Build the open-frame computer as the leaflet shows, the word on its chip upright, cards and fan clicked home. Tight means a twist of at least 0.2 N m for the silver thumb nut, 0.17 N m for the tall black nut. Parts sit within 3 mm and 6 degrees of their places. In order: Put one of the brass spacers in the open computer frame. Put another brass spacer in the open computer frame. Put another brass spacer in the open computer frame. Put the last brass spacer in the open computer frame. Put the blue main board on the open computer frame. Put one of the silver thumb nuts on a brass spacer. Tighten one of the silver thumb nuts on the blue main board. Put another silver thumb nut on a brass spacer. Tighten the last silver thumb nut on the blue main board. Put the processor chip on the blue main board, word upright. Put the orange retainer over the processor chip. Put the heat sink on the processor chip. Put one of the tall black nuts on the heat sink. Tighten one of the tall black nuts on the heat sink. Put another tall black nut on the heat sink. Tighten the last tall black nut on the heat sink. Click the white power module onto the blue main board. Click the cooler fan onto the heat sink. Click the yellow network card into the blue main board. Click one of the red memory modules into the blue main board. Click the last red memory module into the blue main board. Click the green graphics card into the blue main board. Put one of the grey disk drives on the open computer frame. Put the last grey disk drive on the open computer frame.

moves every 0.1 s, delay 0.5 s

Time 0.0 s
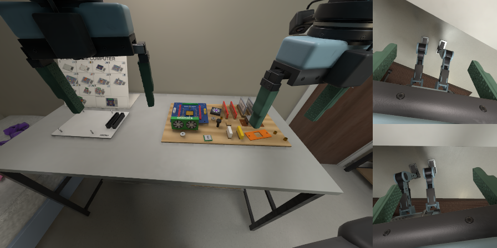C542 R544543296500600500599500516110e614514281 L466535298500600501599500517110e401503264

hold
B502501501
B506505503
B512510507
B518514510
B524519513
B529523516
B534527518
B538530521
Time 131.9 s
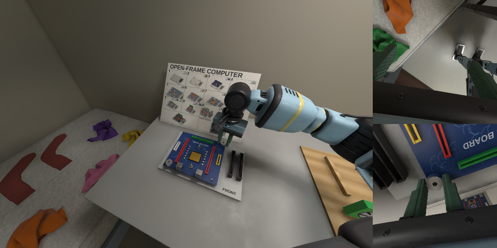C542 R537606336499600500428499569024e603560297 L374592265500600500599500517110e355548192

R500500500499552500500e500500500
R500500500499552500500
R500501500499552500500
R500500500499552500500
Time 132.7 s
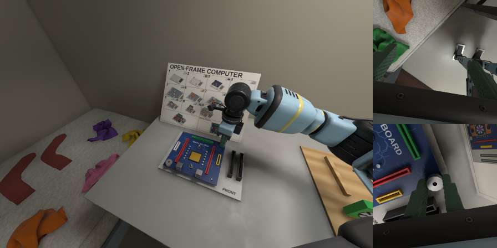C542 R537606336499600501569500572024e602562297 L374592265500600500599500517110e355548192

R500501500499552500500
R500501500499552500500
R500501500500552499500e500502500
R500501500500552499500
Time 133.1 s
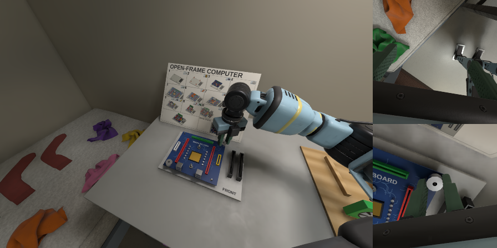C542 R537606336500600500600500503024e602564297 L374592265500600500599500517110e355548192

R500501499499552499500
R500501499499552500500
R500501499499548500500e499502500
R500501499499530500500
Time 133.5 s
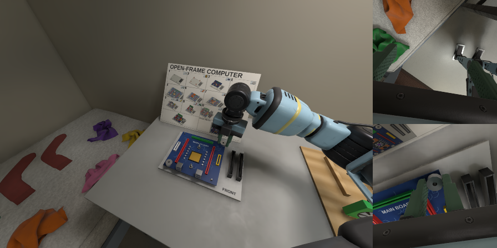C542 R537606336499600500573500431024e601565297 L374592265500600500599500517110e355548192

hold
hold
R500501499499500500500
hold
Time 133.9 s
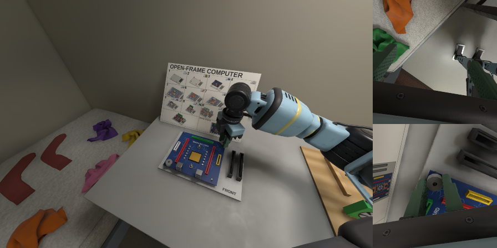C542 R537606336499600500505501400024e601567297 L374592265500600500599500517110e355548192

R500501499499500500510
R500501499499500500506
R500500500
hold
R500499500500496500500
R500500500500478500500
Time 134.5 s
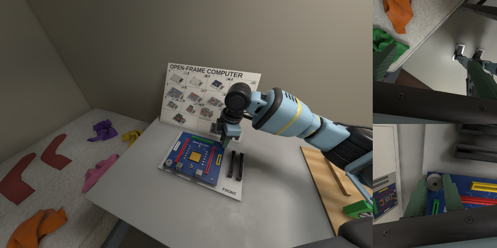C542 R537606336499600501496501400024e601567297 L374592265500600500599500517110e355548192

R500500500500459500500
R500500500501450500500
R500500500501448500500
R500499500500448500500e501494501
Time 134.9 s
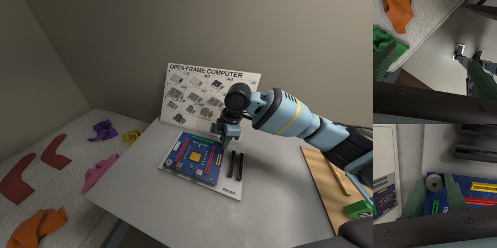C542 R537606336499600500496500400030e601567297 L374592265500600500599500517110e355548192

R500499501500449501500
R500500501500449501500
R500500500500448500500
R499500500501448500500e500494501
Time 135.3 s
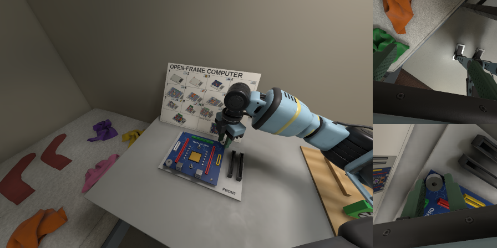C542 R537606336500600500554500416030e601566297 L374592265500600500599500517110e355548192

R499500500501448501500
R500500500500448500500
R500500500500448500500
R500500500500448500500
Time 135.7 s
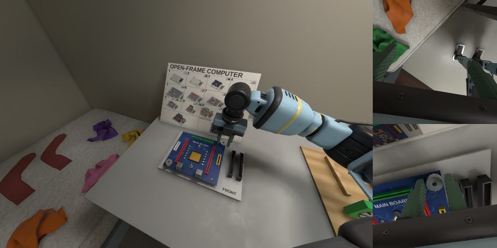C542 R537606336499600500597500478030e602564297 L374592265500600500599500517110e355548192

R500500500500448500500e502494500
R500500500500449501500
R501500500500448501500
R501500500501448500500
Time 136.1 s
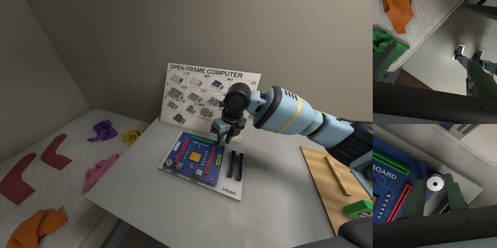C542 R537606336500600500585500553030e602563297 L374592265500600500599500517110e355548192

R500500500501448500500
R500500500500448500500e500495501
R500500500500448500500
R500499500500448501500
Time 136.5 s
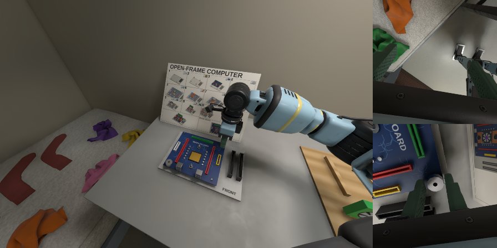C542 R537606336499600499523501597030e602561297 L374592265500600500599500517110e355548192

R500500500500448501500
R500500500501448501500e501496500
R500500500501449500500
R500499500501449500500
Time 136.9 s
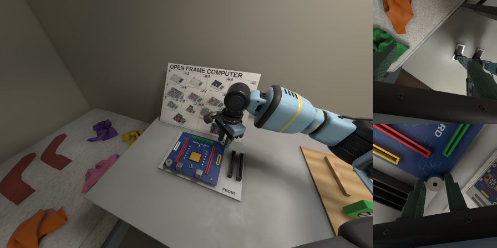C542 R537606336500600500447500585030e602560298 L374592265500600500599500517110e355548192

R500500500500448500500
R500500500500448500500
R500500500500452501500e501496500
R500500500500470501500
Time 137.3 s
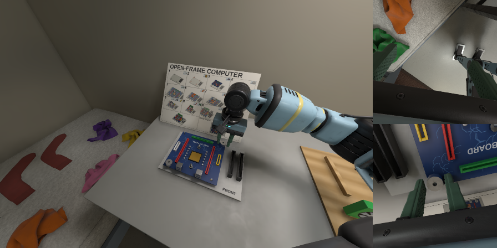C542 R537606336499600500403499523030e603559297 L374592265500600500599500517110e355548192

R500500500500489500500
hold
R500500500500500500489
hold
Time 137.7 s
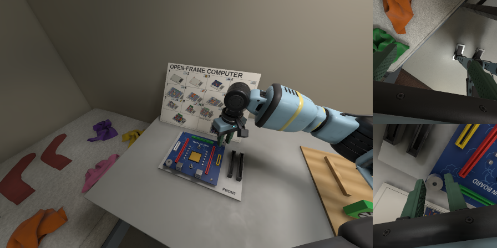C542 R537606336500600500414500448030e603558298 L374592265500600500599500517110e355548192

hold
hold
R500500500500504500500
R500500500500522500494
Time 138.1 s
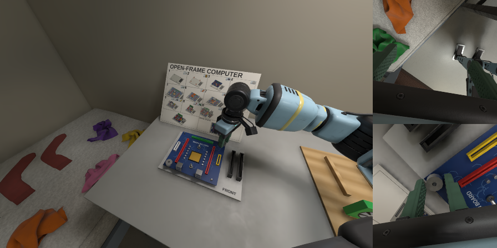C542 R537606336500600500425499434030e603558298 L374592265500600500599500517110e355548192

R500500500500541500500
R500500500500550500500
R500500500500552500500e500500500
R500500500499552500500
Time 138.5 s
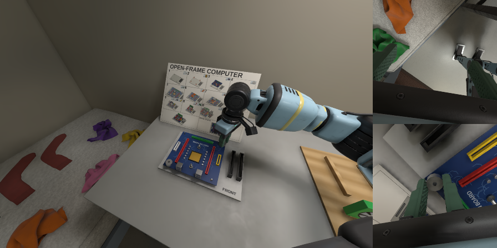C542 R537606336500600500425500434024e603558298 L374592265500600500599500517110e355548192

R500500500499552500500
R500500500499552499500
R500500500499552499500e500500500
R500500500500552499500
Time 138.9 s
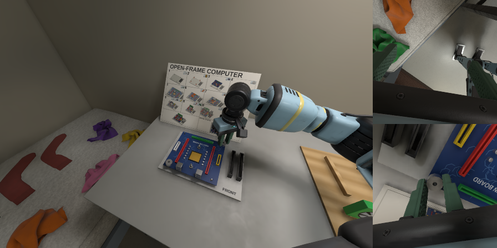C542 R537606336499600500401499489024e603559297 L374592265500600500599500517110e355548192

R500500500500553499500
R500500500499552499500
R500500500499552500500
R500500500499552500500e498500501
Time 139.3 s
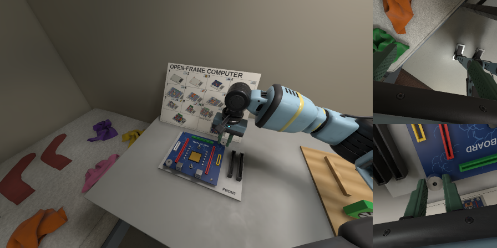C542 R537606336499600500422499562024e603560297 L374592265500600500599500517110e355548192

R500500500499551500500
R500500500499552500500
R500500500499552500500
R500500499499552500500e499502500
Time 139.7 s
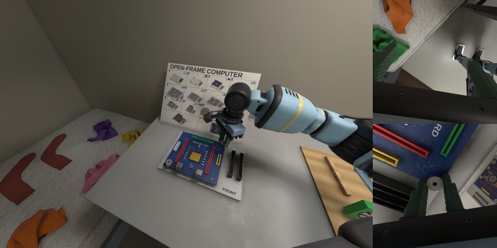C542 R537606336500600500489500599024e602562297 L374592265500600500599500517110e355548192

R500500499499552500500
R500500499499552500500
R500500499499552500500
R500500499499552500500e500501500
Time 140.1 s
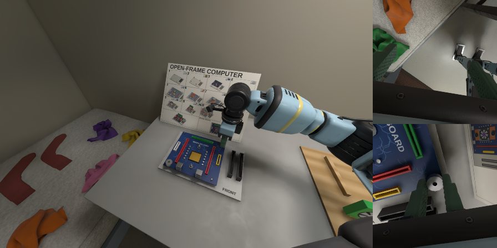C542 R537606336500600501562500578024e602563297 L374592265500600500599500517110e355548192

R500500499499552500500
R500500499499551500500
R500500499499552500500
R500500499499552500500e499502500
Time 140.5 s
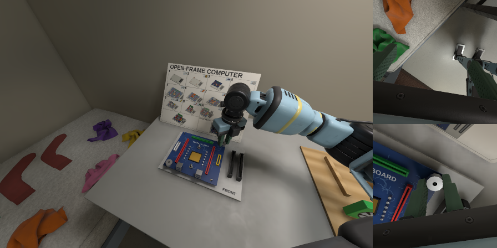C542 R537606336500600500599500512024e602564297 L374592265500600500599500517110e355548192

R500500499499552500500
R500500499499552499500
R500500499499548499500
R500500499499530500500
